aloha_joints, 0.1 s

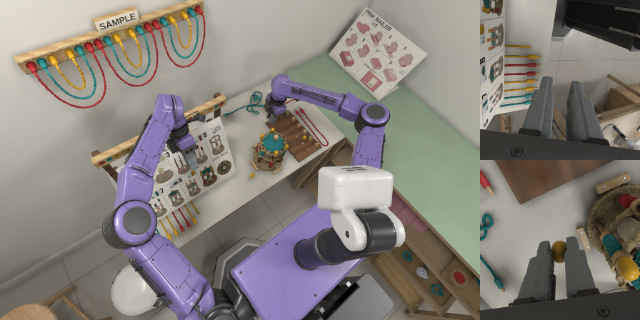R joints 105 62 66 89 -55 -94 -22, 540 -375 155, 0 0 -100, -97 25 -1, 16. L joints 119 14 61 71 98 130 -90, 470 67 312, -50 1 -87, -87 2 50, 19. Torso joints 781. Base. Camera 122 215 1096, 31 -33 -89, -59 -80 9
[2.077, 0.245, 1.073, 1.231, 1.714, 2.261, -1.574, 0.20, 1.826, 1.076, 1.144, 1.558, -0.958, -1.637, -0.380, 0.17, 0.781, 0.000, 0.000, 0.000]

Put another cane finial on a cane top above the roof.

[2.077, 0.246, 1.074, 1.233, 1.714, 2.259, -1.572, 0.20, 1.940, 1.062, 1.145, 1.739, -0.877, -1.736, -0.154, 0.14, 0.781, 0.000, 0.000, 0.000]
